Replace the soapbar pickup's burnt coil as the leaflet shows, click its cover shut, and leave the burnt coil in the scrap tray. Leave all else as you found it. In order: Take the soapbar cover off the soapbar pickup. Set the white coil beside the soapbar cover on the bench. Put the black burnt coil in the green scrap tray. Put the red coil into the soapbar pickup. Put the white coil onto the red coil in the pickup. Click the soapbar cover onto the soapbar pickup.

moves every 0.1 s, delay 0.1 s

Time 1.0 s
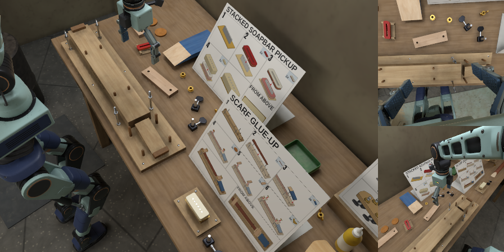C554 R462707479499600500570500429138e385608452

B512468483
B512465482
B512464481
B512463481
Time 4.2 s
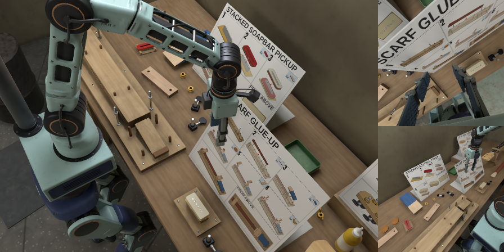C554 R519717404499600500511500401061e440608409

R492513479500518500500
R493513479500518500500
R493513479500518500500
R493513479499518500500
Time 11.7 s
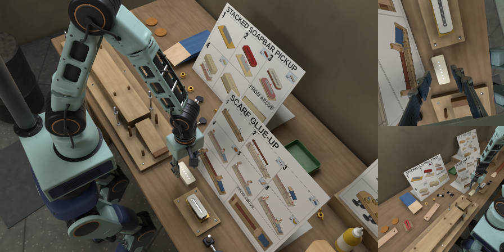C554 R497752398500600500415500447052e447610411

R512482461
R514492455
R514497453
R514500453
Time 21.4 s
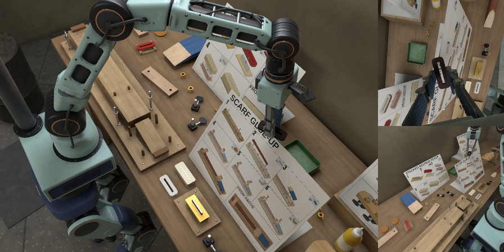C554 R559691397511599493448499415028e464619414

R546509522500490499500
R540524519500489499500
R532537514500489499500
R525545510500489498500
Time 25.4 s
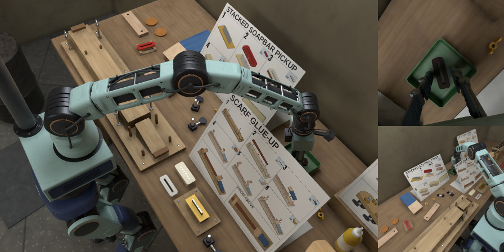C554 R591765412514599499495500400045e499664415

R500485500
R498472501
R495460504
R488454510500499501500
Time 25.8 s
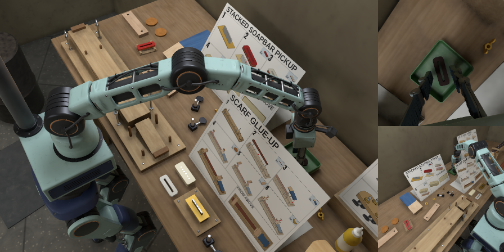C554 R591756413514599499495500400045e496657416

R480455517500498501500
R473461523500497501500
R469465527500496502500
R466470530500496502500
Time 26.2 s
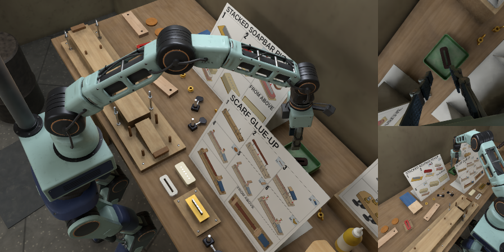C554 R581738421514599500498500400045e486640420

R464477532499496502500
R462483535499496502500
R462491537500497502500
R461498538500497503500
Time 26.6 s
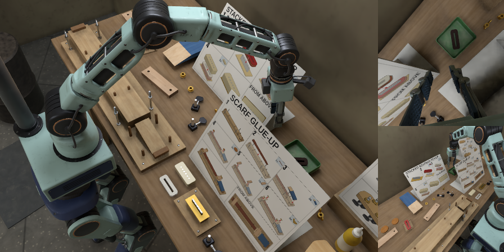C554 R565728436512599500504499400045e473628426

R461503538500496503500
R461505539500496502500
R462504538500497502500
R461504538500497502500
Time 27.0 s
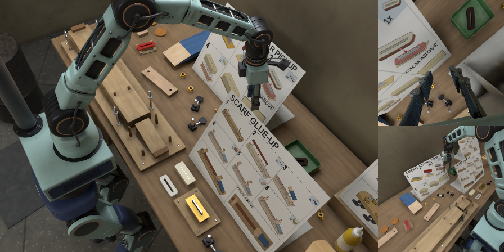C554 R548729453510600500510499400045e463622431

R461505539500497502500
R462505539500497501500
R462505539500496501500
R462505539500496502500
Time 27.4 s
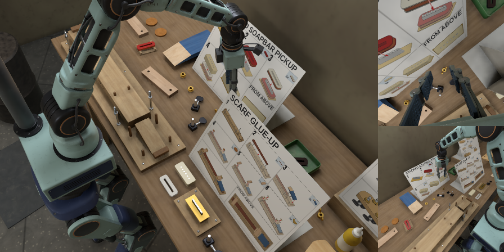C554 R531731470508600500514499401045e455619436

R463505539500497502500
R463506539500497502500
R463505540500497501500
R464505539500497501500
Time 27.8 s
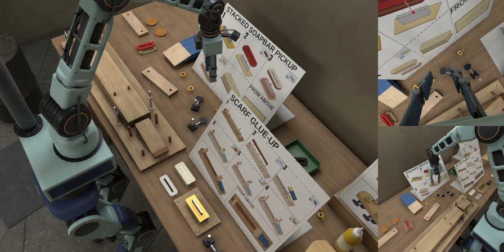C554 R515734487506600500519499402045e449619442

R463506540500497502500
R462506540500497502500
R462506541500496501500
R463506540501496501500
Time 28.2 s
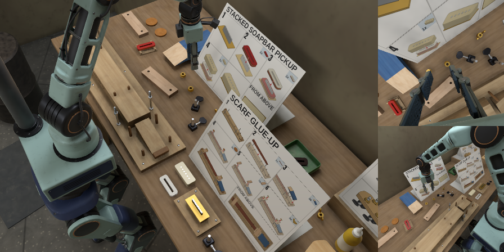C554 R499736505505600500524499403045e445620450

R464507539501497502500
R465508539500497502500
R464509540500497501500
R464510540500497501500
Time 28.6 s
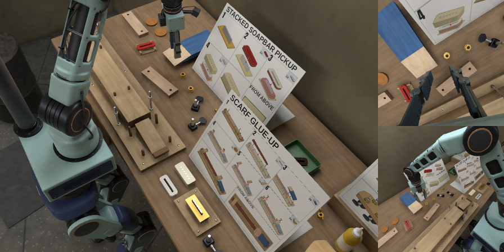C554 R483739523503600500529499404045e442625459

R464511540501497501500
R465513539501497501500
R465513539500496501500
R466514538500496501500
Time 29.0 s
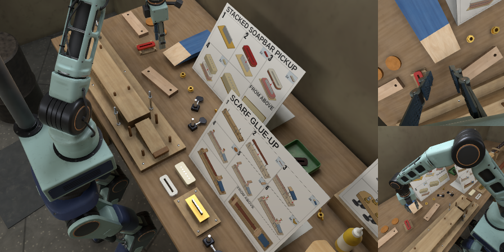C554 R466745543501600499534499406045e438633470

R467516537501497501500
R475517528501498501500
R487519515
R496516505
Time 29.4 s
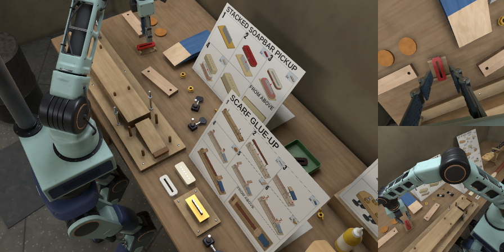C554 R455753555500600499537499407045e435643479

R500507501
hold
hold
hold
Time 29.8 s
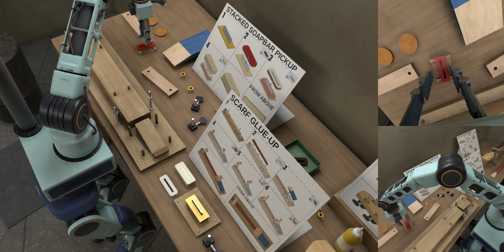C554 R455755555500600500537500407045e435643480

R500505498
R499511497
R499514497500499500500
R500514497
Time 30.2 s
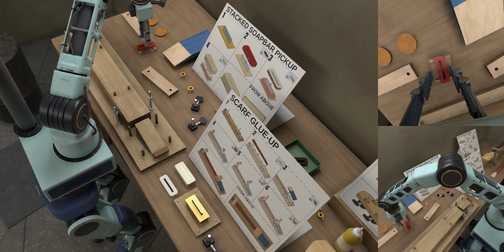C554 R454758554500600500537500407045e435644480

R500512498
R500510499
hold
hold
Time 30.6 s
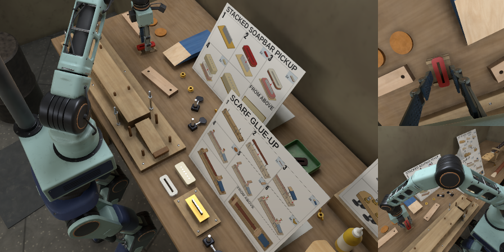C554 R454763554500600500538500407045e435646481

R500500500500500500472
hold
hold
hold
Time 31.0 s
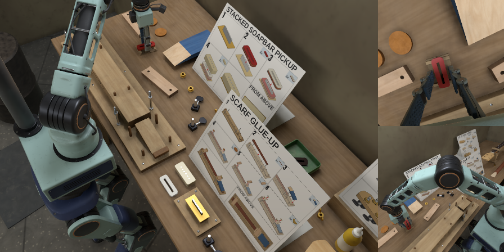C554 R454763554500600500538500407029e435646481

hold
hold
hold
hold
R500490500
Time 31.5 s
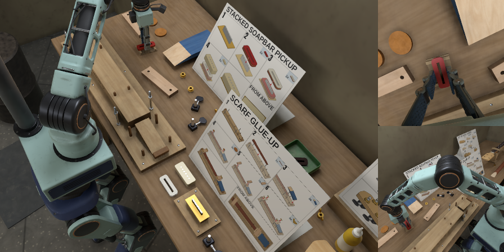C554 R454763553500600500538500407028e435646481

R501479498
R504468490500503500500
R508465480500506500500
R513471467500509500500
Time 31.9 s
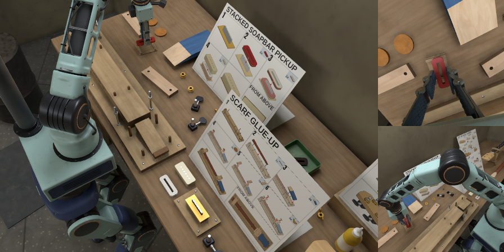C554 R457749547500600501532501405028e435637475

R517482457499511501500
R520489452499512501500
R522491451499513500500
R521493451499512500500
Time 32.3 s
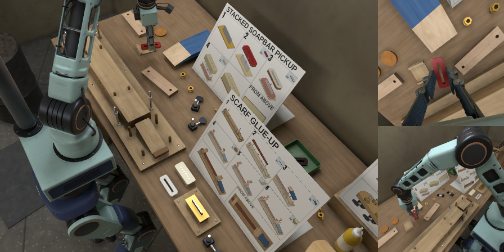C554 R464744529500600501516501401028e435624461

R521496451499512500500
R523498451499512500500
R523499452499511500500
R522499451499512500500
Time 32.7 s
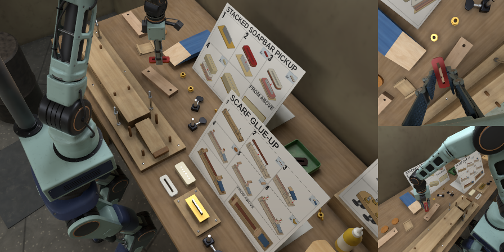C554 R474743507500600501498501400028e436617450

R522499450499512500500
R520499451499511500500
R519499450499511500500
R517499448500512500500
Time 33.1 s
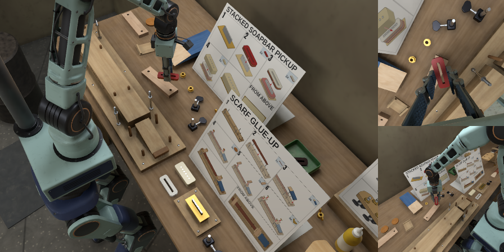C554 R483743485500600500481500402028e437613439

R515498448500512500500
R513497448499511500500
R511497448499510500500
R509497448499510500500
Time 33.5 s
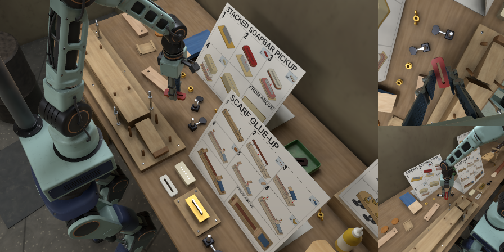C554 R488742462500600501464501407028e435609428

R508496447499510500500
R507496446499511500500
R506496446499511500500
R506497447499510500500
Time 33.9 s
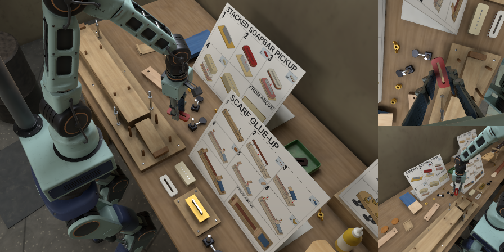C554 R491740435500600501448501415028e432607419

R506498447499510500500
R508499447499511500500
R509501447499511500500
R510503447498510500500
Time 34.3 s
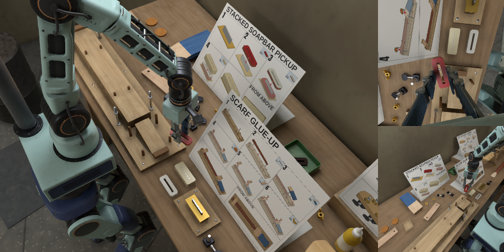C554 R494739415500600501436501423028e432606414

R512505447498510500500
R513506447499511500500
R514508448499510500500
R515509448499510500500
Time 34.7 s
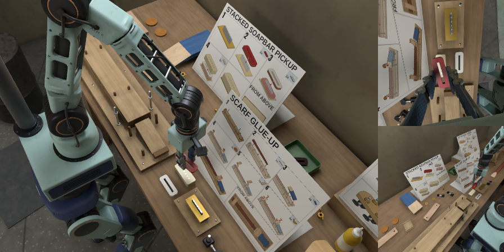C554 R499742392500600501425500434028e442609413

R515509449499510500500
R513510452499510499500
R512512458499509499500
R508515473499505499500
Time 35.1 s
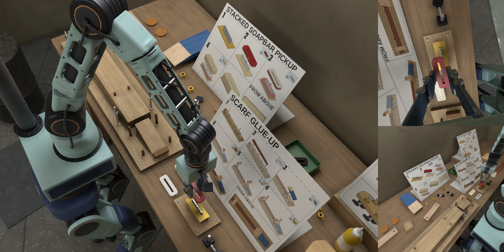C554 R505748369500600501415500447028e455614408

R504517488499502500500
R501511497
hold
hold
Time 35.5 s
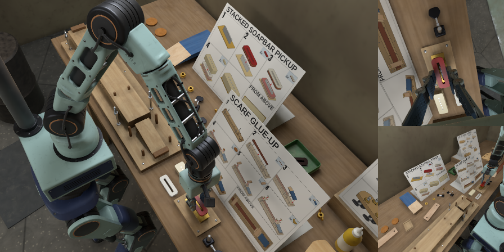C554 R506752367500600500415500448028e460617406

hold
R500500500
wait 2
R500501500
R500503500
R500504500
R500505500
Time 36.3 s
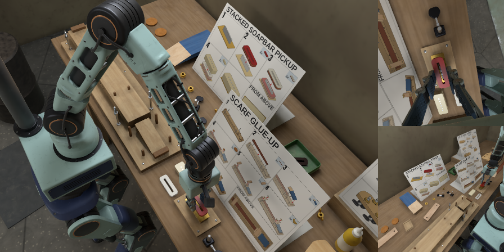C554 R506753368500600500415500447028e461617406

R500505500
R500505500
R500505500
R500505500
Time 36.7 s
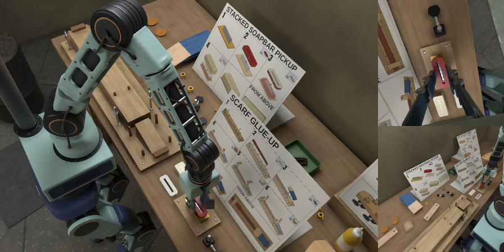C554 R506755367500600500415500447028e463618406

R500505500
R500505500
R500505500
R500505500
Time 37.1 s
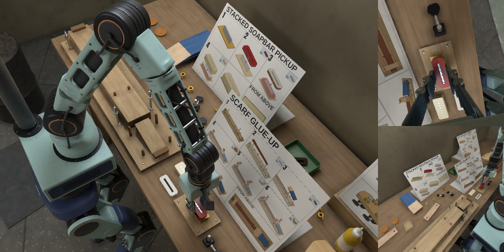C554 R506757367500600500415500447028e464619405

hold
R500500500
hold
hold
hold
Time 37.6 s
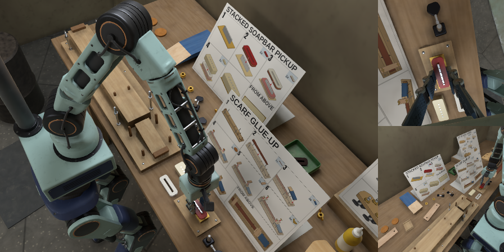C554 R506758367500600500415500447028e465619405

hold
hold
R500500500500500500517
hold
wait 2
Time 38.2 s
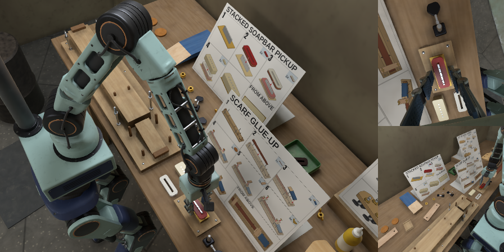C554 R506758367500600500415500447045e465619405

hold
R500495500
R499487500
R495480504
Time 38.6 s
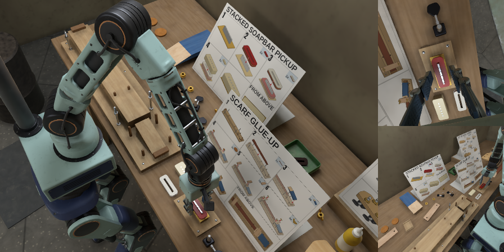C554 R506755367500600500415500447045e463618406

R488475511
R480480520
R471492528
R466501532
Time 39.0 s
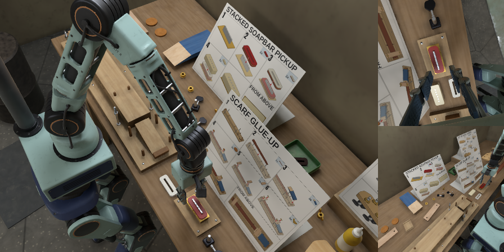C554 R497748376500600500415500447045e449611409

R465503533
R469509529
R476519522
R486523514
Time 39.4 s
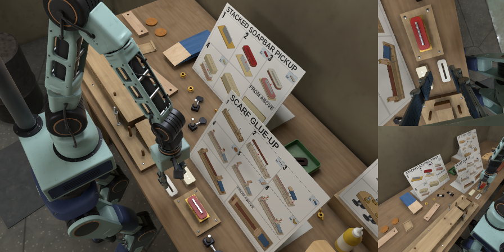C554 R483754389500600499415500447045e441608411

R494521506
R498513501501500500500
R499505500
hold
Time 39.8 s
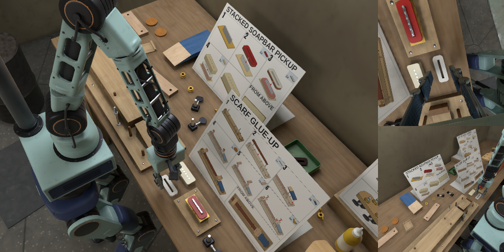C554 R482758390500600500415500448045e447610411

hold
R501500500
hold
hold
R500505500
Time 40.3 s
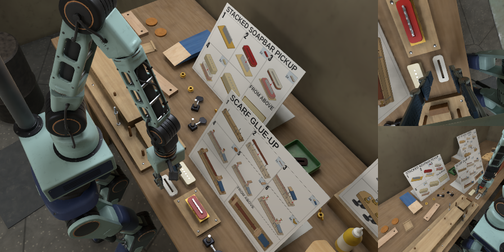C554 R482758390500600500415500447045e447610411

R500514500
R500518500
R500516501
R500510501
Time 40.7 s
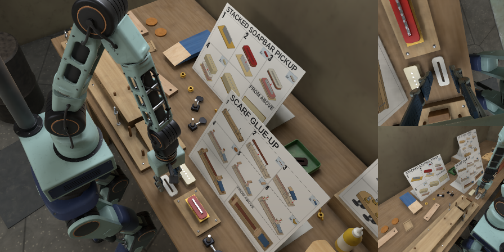C554 R482765390500600500415500447045e455614410

hold
hold
R500500500500500500472
hold
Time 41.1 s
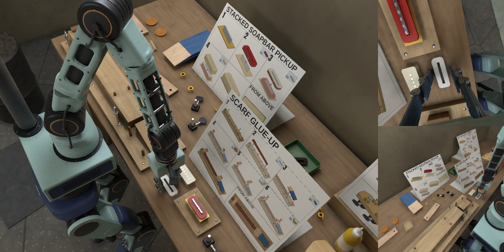C554 R482766390500600500415500447040e456614409

hold
hold
hold
hold
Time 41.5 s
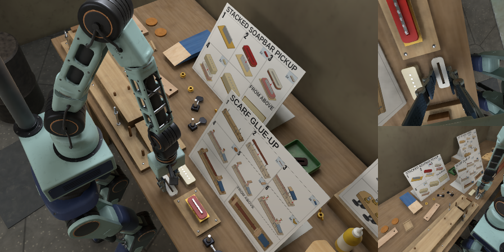C554 R482766390500600500415500447028e456614409

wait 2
R500491500
R500481500
R501469498
R505462495
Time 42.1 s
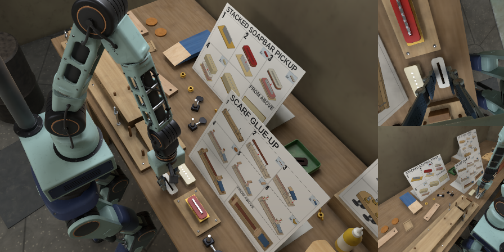C554 R482760390500600500415500447028e447610411

R516465485
R527475474
R534488468
R535497466
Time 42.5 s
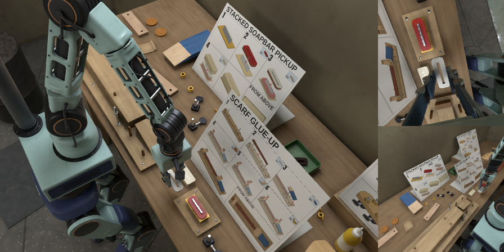C554 R491747382500600501415500447028e445610410

R534502467
R530505471
R519510482
R509514492
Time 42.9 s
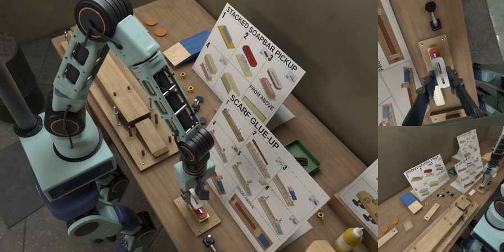C554 R504748369499600501415500447028e459616407

R502510498
hold
hold
R500499500
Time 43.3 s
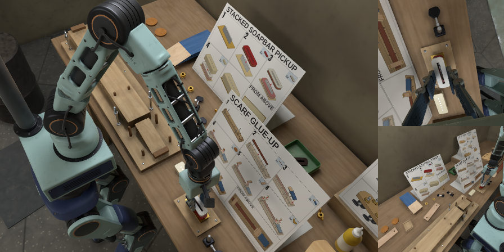C554 R505752367500600500415500447028e460617407

hold
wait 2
R500502500
R500503500500501500500
R500504500
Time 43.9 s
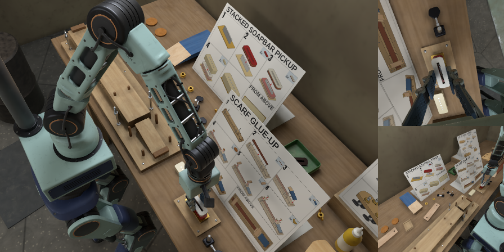C554 R505752367500600500415500448028e461617407

R500504500
R500504500
R500504500
R500504500
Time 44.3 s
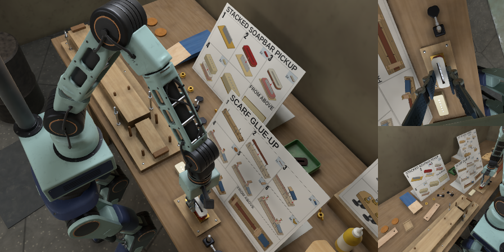C554 R505754367500600500414500448028e462618406

R500504500
R500505500
R500505500
hold
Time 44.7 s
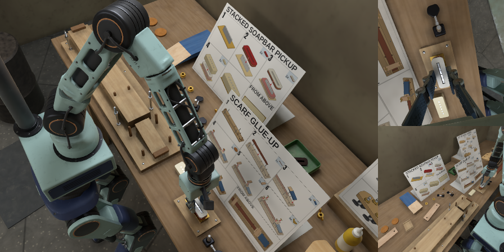C554 R506756367500600500415500448028e463619406

R500500500
hold
hold
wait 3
R500500500500500500517
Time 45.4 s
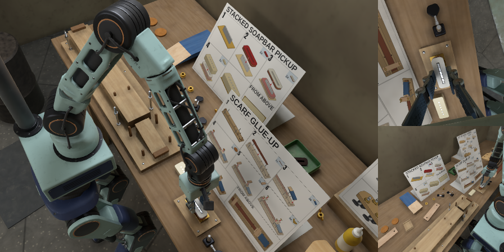C554 R506756367500600500415500448028e463619406

hold
hold
hold
R500497500
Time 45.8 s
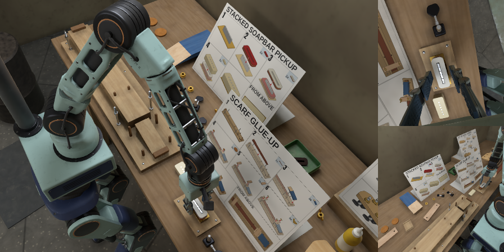C554 R505756367500600500415500448045e463619406

R500488501
R498481507500500500507
R493481523
R488486538
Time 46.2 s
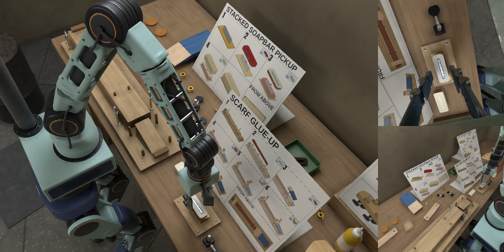C554 R504749372500600500414500448052e457615409

R485494548500499500500
R484501550
R485507548
R488512541
